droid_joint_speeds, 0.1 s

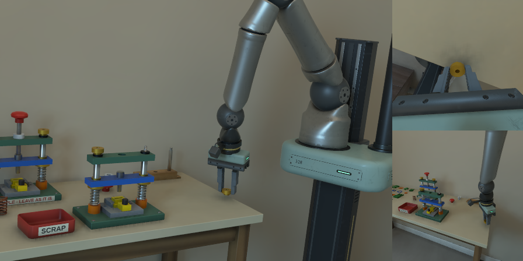R joints 14 39 -18 139 22 12 119, 280 -172 832, -17 -4 -98, 19 -98 0, 29. Torso joints 579. Base. Camera 1640 654 1304, -80 -56 -19, -59 80 9

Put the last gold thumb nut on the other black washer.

[-0.40, -0.23, -0.33, -0.36, -0.39, 0.56, -0.13, 0.99, 0.000, 0.000, 0.000, 0.00]
